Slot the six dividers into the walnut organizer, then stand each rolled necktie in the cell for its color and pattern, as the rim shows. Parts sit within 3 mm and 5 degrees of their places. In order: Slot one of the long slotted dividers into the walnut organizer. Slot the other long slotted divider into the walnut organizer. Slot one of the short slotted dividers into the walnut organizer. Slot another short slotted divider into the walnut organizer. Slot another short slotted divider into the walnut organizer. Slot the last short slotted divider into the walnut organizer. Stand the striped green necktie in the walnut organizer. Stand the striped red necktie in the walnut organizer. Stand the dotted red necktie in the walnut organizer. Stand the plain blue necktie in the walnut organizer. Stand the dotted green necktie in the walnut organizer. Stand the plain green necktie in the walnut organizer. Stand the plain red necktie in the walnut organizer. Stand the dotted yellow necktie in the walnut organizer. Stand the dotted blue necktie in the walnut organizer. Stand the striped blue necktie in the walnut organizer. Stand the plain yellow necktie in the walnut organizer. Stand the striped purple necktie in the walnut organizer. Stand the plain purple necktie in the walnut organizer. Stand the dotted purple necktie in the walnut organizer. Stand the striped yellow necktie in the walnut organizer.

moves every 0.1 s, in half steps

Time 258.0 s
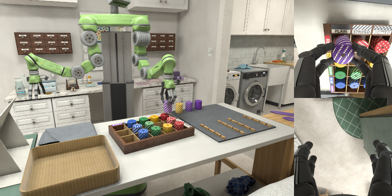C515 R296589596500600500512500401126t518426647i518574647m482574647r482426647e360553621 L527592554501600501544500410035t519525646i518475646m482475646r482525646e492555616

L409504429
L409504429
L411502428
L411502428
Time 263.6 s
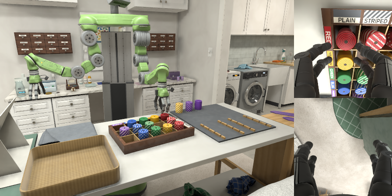C515 R296589596500600500512500401126t518426647i518574647m482574647r482426647e360553621 L519605556499600499544500410051t519533646i518467646m482466647r482534647e488565621

L584504576
L584504576
L584504576
L584504576
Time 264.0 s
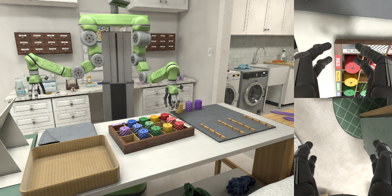C515 R296589596500600500512500401126t518426647i518574647m482574647r482426647e360553621 L534605571499600499544500410051t519533646i518467646m482466647r482534647e490565628

L584504576
L584502576
L582504577
L582504577
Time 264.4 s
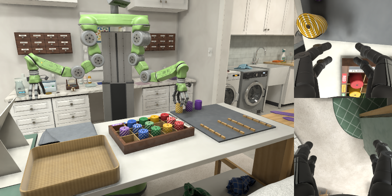C515 R296589596500600500512500401126t518426647i518574647m482574647r482426647e360553621 L554605589499600499544500410051t519533646i518467646m482466647r482534647e493563631

L585502577
L585502577
L585502577
L582500577
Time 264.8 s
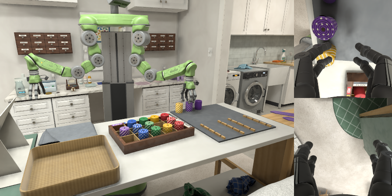C515 R296589596500600500512500401126t518426647i518574647m482574647r482426647e360553621 L573605606499600499544500410051t519533646i518467646m482466647r482534647e500561632

L582500577
L582502577
L580502574
L574502568
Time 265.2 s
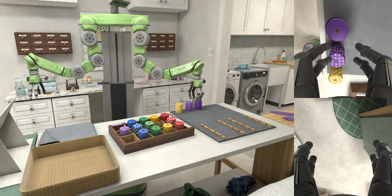C515 R296589596500600500512500401126t518426647i518574647m482574647r482426647e360553621 L590605622499600499544500410051t519533646i518467646m482466647r482534647e512558633

L554502550
L533504530
L514504513
hold
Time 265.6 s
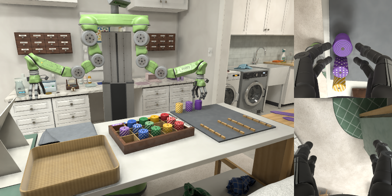C515 R296589596500600500512500401126t518426647i518574647m482574647r482426647e360553621 L597606628499600500544500410051t519533646i518467646m482466647r482534647e519556635

L496500498
hold
L498504497
L499522498
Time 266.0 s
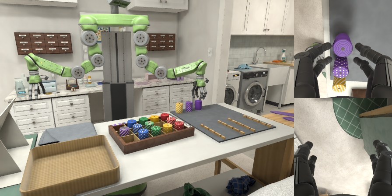C515 R296589596500600500512500401126t518426647i518574647m482574647r482426647e360553621 L597606628500600500544500410051t519533646i518467646m482466647r482534647e519556635

L497538499
L496540498
L498530497
L496516498
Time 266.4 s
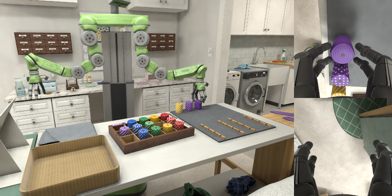C515 R296589596500600500512500401126t518426647i518574647m482574647r482426647e360553621 L597613628500600500544500410051t519533646i518467646m482466647r482534647e519559635

L496506498
hold
hold
Lt499496501i500504501m500506500r500495500
hold
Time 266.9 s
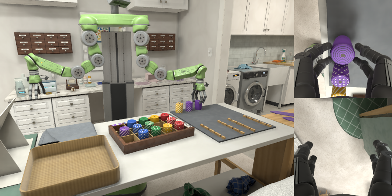C515 R296589596500600500512500401126t518426647i518574647m482574647r482426647e360553621 L597614628500600500544500410047t518532647i518468647m482469647r482532647e518559635

Lt500495500i500504500r500494499
Lt500494500i500505500m500506500r500494500
Lt500494500i500505500m500506500r500495500
Lt500499500i500501500m500502500r500499500
Lt500496498i500506498m500507498r500494498
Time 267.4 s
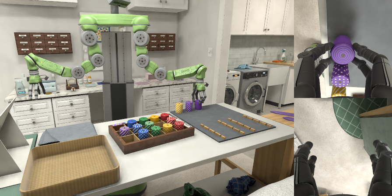C515 R296589596500600500512500401126t518426647i518574647m482574647r482426647e360553621 L597614628500600500544500410040t518527647i518472647m482472648r482528647e518559635

Lt500492497i500512497m500513496r500488497
Lt500489497i500515496m500516495r500485496
hold
L496486498
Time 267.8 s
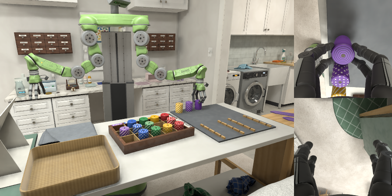C515 R296589596500600500512500401126t518426647i518574647m482574647r482426647e360553621 L597614628500600500544500410036t518526646i518474646m482474646r482526646e518559635

L496460498r500487496
L494432495
L490410490
L472414471
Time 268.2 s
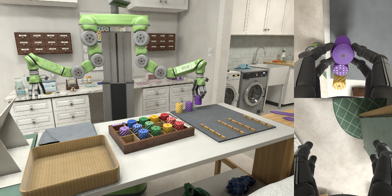C515 R296589596500600500512500401126t518426647i518574647m482574647r482426647e360553621 L596603628500600500544500410035t518525646i518475646m482475646r482525646e519555635

L450438442
L429468422
L421488414
L418500413
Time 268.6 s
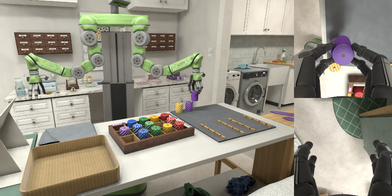C515 R296589596500600500512500401126t518426647i518574647m482574647r482426647e360553621 L583592614501600500544500410035t518525646i518475646m482475646r482525646e510553632

L418504413
L418504416
L416504417
L414504418
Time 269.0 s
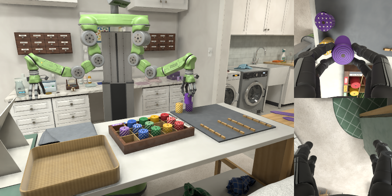C515 R296589596500600500512500401126t518426647i518574647m482574647r482426647e360553621 L567592597501600500544500410035t518525646i518475646m482475646r482525646e500555629

L413502419
L411502421
L412504422
L412504425
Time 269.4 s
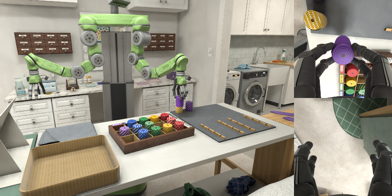C515 R296589596500600500512500401126t518426647i518574647m482574647r482426647e360553621 L548592581501600500544500410035t518525646i518475646m482475646r482525646e494557628

L410504426
L408504427
L409502429
L408502427
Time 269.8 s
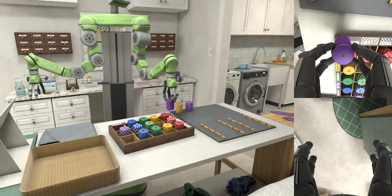C515 R296589596500600500512500401126t518426647i518574647m482574647r482426647e360553621 L529592566501600500544500410035t518525646i518475646m482475646r482525646e490558624

L408504430
L405504432
L406504434
L404504435
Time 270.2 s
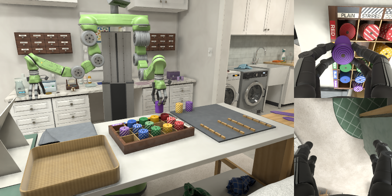C515 R296589596500600500512500401126t518426647i518574647m482574647r482426647e360553621 L510592552501600500544500410035t518525646i518475646m482475646r482525646e487558618

L404502435
L402504436
L402504439
L400504440
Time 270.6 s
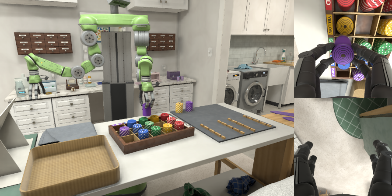C515 R296589596500600500512500401126t518426647i518574647m482574647r482426647e360553621 L489592540501600501544500410035t518525646i518475646m482475646r482525646e483558608

L400504440
L400506440
L400506443
L402508446
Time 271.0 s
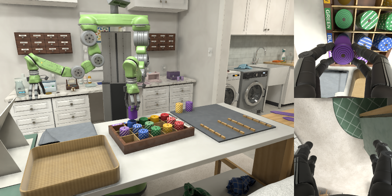C515 R296589596500600500512500401126t518426647i518574647m482574647r482426647e360553621 L468592528501600501544500410035t518525646i518475646m482475646r482525646e475557596

L406514448
L423522459
L451528471
L477526484
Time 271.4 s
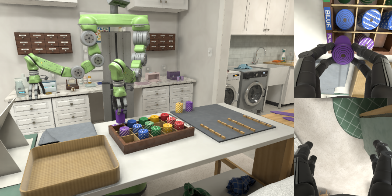C515 R296589596500600500512500401126t518426647i518574647m482574647r482426647e360553621 L453595521501600501544500410035t518525646i518475646m482475646r482525646e468555589

L493516490
hold
hold
hold
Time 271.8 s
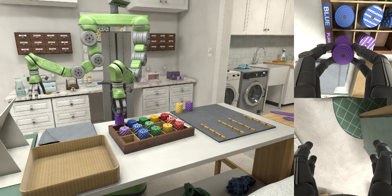C515 R296589596500600500512500401126t518426647i518574647m482574647r482426647e360553621 L452597520500600500544500410035t518525646i518475646m482475646r482525646e468555589

L497532492
L500558493
L501576494
L499578496
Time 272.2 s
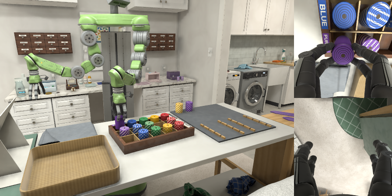C515 R296589596500600500512500401126t518426647i518574647m482574647r482426647e360553621 L452604520500600500544500410035t518525646i518475646m482475646r482525646e468557590

L498564497
L497540495
L497520495
hold
